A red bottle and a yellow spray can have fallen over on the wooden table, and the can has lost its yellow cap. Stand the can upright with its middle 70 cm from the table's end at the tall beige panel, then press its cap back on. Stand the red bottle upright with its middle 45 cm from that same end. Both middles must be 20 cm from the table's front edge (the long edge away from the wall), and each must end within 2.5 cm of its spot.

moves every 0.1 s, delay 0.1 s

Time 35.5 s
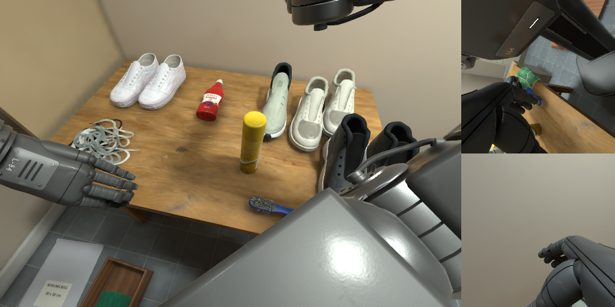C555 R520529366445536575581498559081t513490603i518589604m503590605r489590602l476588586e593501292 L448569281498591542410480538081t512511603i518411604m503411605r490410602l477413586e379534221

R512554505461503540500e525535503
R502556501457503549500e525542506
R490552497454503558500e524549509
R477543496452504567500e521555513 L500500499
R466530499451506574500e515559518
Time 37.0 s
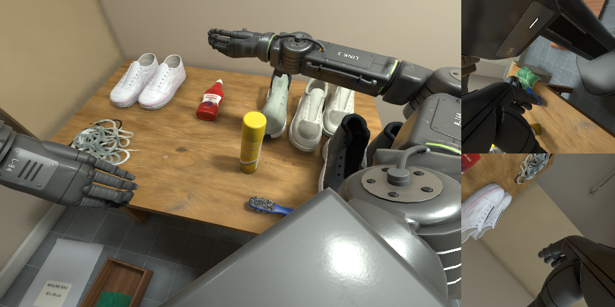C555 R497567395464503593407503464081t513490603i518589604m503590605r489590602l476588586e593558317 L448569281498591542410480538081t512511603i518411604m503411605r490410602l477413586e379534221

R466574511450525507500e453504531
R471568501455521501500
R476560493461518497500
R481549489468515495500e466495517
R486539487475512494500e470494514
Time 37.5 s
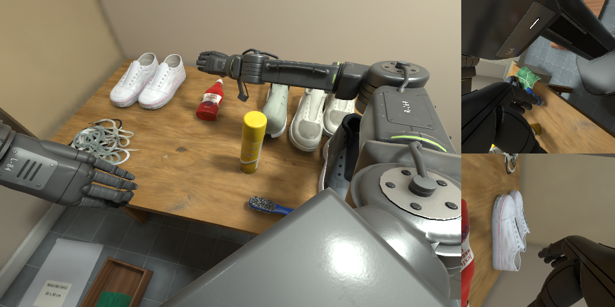C555 R485597401491560579402479505081t513490603i518589604m503590605r489590602l476588586e576561329 L448568281498591542410480538081t512511603i518411604m503411605r490410602l477413586e379534221

R491528488481509494500
R495518491487506495500
hold
hold
hold
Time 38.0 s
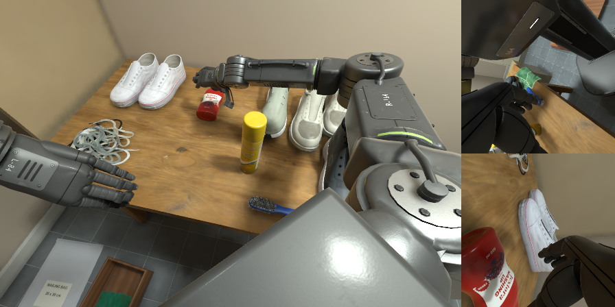C555 R482610396505579561403489522081t513490603i518589604m503590605r489590602l476588586e568559333 L448569281498591542410480538081t512511603i518411604m503411605r490410602l477413586e379534221

hold
hold
hold
R500499498
R500498498
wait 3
R500507501
R500516504
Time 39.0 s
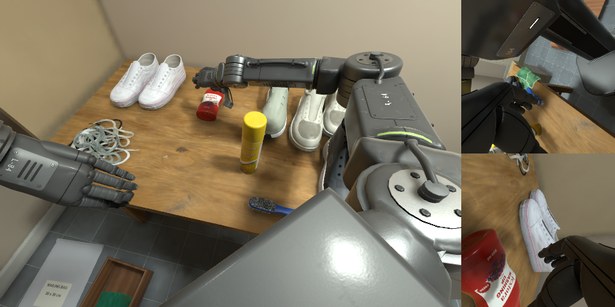C555 R482610396505579560403490522081t513490603i518589604m503590605r489590602l476588586e567559333 L448569281498591542410480538081t512511603i518411604m503411605r490410602l477413586e379534221

R500526508
R501531511
R501535511
R501535511
R501532510
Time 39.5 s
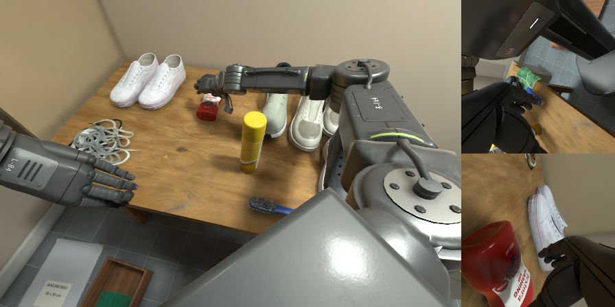C555 R482619399505580560403490522081t513490603i518589604m503590605r489590602l476588586e564563333 L448569281498591542410480538081t512511603i518411604m503411605r490410602l477413586e379534221

R501526508
R500517505
R500508502
hold
hold
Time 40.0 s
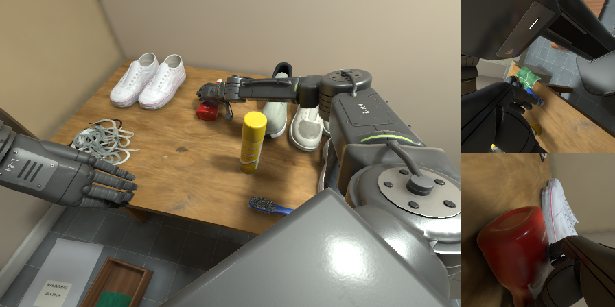C555 R482629403505579560403490522081t513490603i518589604m503590605r489590602l476588586e560568333 L448569281498591542410480538081t512511603i518411604m503411605r490410602l477413586e379534221

hold
Rt500502501i500498501m500497500r500497500l500498501
Rt500505501i500495501m500495500r500495500l500497502
Rt500504501m500495500r500495500
Rt500505500i500495500m500495500r500495500
Rt500506500i500495500m500495500r500495500l500497502
Ri500495500m500495500r500495500l500496502
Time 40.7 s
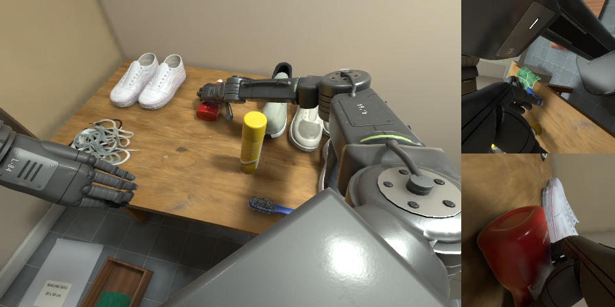C555 R482629403505579560403490522077t513494604i518583605m503585605r490584602l476585587e560569333 L448569281498591542410480538081t512511603i518411604m503411605r490410602l477413586e379534221

Rt500506500i500495500m500500501r500495500
Rt500502500i500499500m500499500r500495500l500497501
Rt500515501i500494501m500496500r500499500l500495502
Rt500528500i500487501m500491500r500497500
Rt501538497i499481501m500489500r500495500
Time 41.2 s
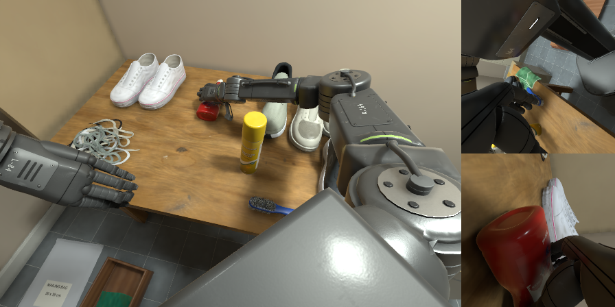C555 R482629403505579561403490522070t513498604i518579605m503582605r489580602l476579590e560568333 L448569281498591542410480538081t512511603i518411604m503411605r490410602l477413586e379534221

hold
Rt501536496i499481500m500488500r501494501
hold
Ri500480500
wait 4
R501500499
hold
Rt500535496r501495500
hold
hold
